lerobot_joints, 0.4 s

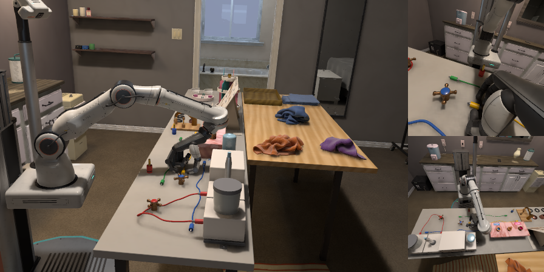R joints -5 49 61 -63 144 148, 598 -23 -2, -8 -35 -93, -98 22 -1, 15, tips 24 41 155, 25 93 156, 9 62 106, -14 57 94, -30 56 85. Torso joints 351. Base. Camera 547 -1403 672, 9 94 -34, 100 -8 4
{"j1.pos": -4.7, "j2.pos": 49.5, "j3.pos": 60.8, "j4.pos": -62.9, "j5.pos": 144.0, "j6.pos": 147.7, "grip.pos": 11, "thumb_x.pos": 24.3, "thumb_y.pos": 40.9, "thumb_z.pos": 154.6, "index_x.pos": 24.7, "index_y.pos": 92.7, "index_z.pos": 156.4, "middle_x.pos": 8.7, "middle_y.pos": 61.6, "middle_z.pos": 105.6, "ring_x.pos": -13.9, "ring_y.pos": 57.2, "ring_z.pos": 93.7, "little_x.pos": -30.3, "little_y.pos": 55.6, "little_z.pos": 84.5, "t1.pos": 350.6, "forward.pos": 0.0, "left.pos": 0.0, "turn_left.pos": 0.0}

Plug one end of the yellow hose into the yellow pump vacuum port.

{"j1.pos": -4.6, "j2.pos": 49.5, "j3.pos": 60.9, "j4.pos": -62.6, "j5.pos": 143.7, "j6.pos": 147.8, "grip.pos": 6, "thumb_x.pos": 24.4, "thumb_y.pos": 45.9, "thumb_z.pos": 154.7, "index_x.pos": 24.8, "index_y.pos": 87.7, "index_z.pos": 156.4, "middle_x.pos": 8.7, "middle_y.pos": 61.8, "middle_z.pos": 105.9, "ring_x.pos": -13.8, "ring_y.pos": 57.3, "ring_z.pos": 93.0, "little_x.pos": -30.2, "little_y.pos": 55.5, "little_z.pos": 84.3, "t1.pos": 350.4, "forward.pos": 0.1, "left.pos": -0.1, "turn_left.pos": 0.0}
